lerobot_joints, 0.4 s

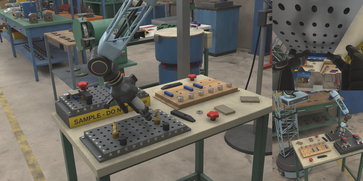R joints -47 84 -23 63 9 63 54, 664 323 68, -20 -49 -85, 93 -36 -1, 55, tips 0 -41 176, 30 95 176, 0 37 178, -30 98 175. Torso joints 841. Camera -29 1169 570, 60 -72 -35, -78 -63 -6
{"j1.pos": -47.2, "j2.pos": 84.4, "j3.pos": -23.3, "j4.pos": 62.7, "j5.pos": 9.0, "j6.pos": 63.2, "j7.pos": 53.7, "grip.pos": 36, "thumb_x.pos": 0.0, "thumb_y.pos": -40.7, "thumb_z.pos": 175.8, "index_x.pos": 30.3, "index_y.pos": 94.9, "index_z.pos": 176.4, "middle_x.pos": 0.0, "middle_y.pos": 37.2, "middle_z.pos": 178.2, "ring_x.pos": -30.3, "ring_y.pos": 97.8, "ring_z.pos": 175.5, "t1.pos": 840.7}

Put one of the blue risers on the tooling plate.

{"j1.pos": -47.3, "j2.pos": 85.4, "j3.pos": -23.5, "j4.pos": 61.6, "j5.pos": 8.9, "j6.pos": 63.7, "j7.pos": 54.3, "grip.pos": 26, "thumb_x.pos": 0.0, "thumb_y.pos": -30.7, "thumb_z.pos": 173.9, "index_x.pos": 30.3, "index_y.pos": 94.6, "index_z.pos": 176.6, "middle_x.pos": 0.0, "middle_y.pos": 22.9, "middle_z.pos": 175.1, "ring_x.pos": -30.3, "ring_y.pos": 97.4, "ring_z.pos": 175.6, "t1.pos": 840.7}
